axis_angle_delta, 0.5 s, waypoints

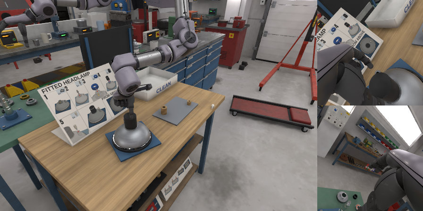R 806 66 441, 43 0 -90, 90 0 43, 96, tips 15 -12 123, 26 105 124, 5 106 125, -16 106 122, -40 102 103. L 389 464 178, 0 0 -100, -1 100 0, 46, tips 15 -5 124, 24 -87 126, 5 -44 74, -11 -40 66, -27 -38 59. Base. Camera 544 1156 649, -34 -77 -54, -91 40 -1

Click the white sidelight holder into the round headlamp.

left position: -0.1 -0.1 0.3; rotation: -0.92 0.39 0.10 0.2; gripper: 4.5; thumb: 0.0 0.0 0.0; index: 0.0 0.0 0.0; middle: 0.0 0.0 -0.1; ring: 0.0 0.0 0.0; little: 0.0 0.0 0.0
base: 0.0 0.0 0.0
